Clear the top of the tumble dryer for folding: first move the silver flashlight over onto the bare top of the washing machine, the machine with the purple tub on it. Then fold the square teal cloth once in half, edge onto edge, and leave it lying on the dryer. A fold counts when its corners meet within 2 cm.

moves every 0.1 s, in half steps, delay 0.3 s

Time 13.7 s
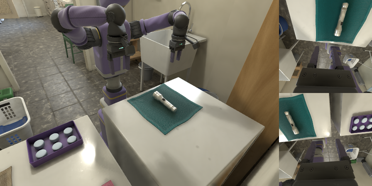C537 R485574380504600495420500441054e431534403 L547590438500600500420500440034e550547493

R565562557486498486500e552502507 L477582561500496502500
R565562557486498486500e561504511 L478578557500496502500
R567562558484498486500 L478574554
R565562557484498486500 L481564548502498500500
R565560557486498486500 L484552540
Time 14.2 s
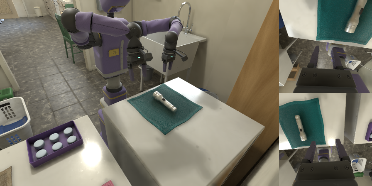C537 R503591395514597480420499440054e439534404 L541613454500600499422500438034e553558508

R563562555486498488500 L488532525
R561566553488498488500 L493512509
R556568550489498488500
R548568545491498491500e566560531
R539560538e548572517
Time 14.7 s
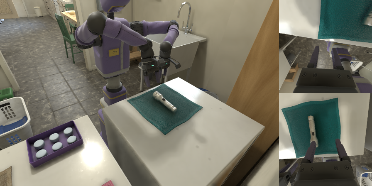C537 R521609410525591466421499439054e459538411 L538627464500600500423500437034e552565516

R528552530e533576507
R514536518498500498500e518556502
R503514506 Le503496496
hold
hold
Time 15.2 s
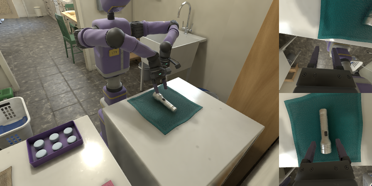C537 R533625420529588462421500438054e474554417 L538627464500600500423500437034e552565516

hold
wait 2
R494498501 L496498501
hold
L496498501
hold
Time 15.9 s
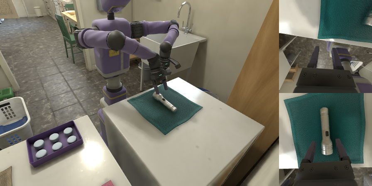C537 R533626421530587462421500438054e475556418 L538627464500600500423500437034e552564516

hold
R506518489e503534494
R513540478500502500500e505556497
R516550474500504500500e506560503
R515550476500504498500e507566507
R511542481500504498500 L496498501
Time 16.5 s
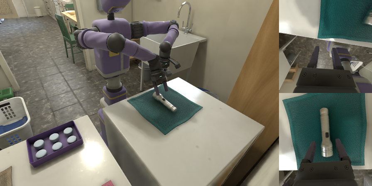C537 R534629419530588462421500438054e475559417 L538627464500600500423500437034e552565516

R506530485
R503514492
hold
hold
hold
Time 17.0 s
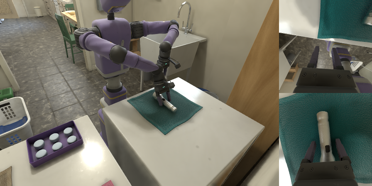C537 R538641413529588461419500441054e476572418 L538627464500600500423500437034e552564516

hold
R496498499500502500460
R496498499500502500460
R496498501500500500460
R496498501500500500460
R496498501500500500464
hold
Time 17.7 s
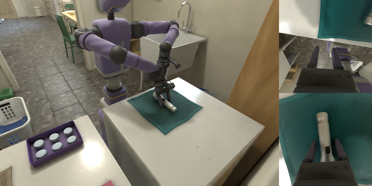C537 R539641413528588461419500441043e477573419 L538627464500600500423500437034e552564516

R494486503
R489464507
R478442501
R465428493500504500500
R449434473500510500500
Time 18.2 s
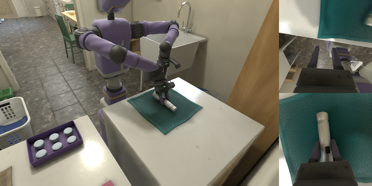C537 R538639414528588461419500441029e477572418 L538627464500600500423500437034e552564516

R434454448500514500500
R425474431500518500500
R422490424500518500500
R422498422500518502500
R422498422500520502500
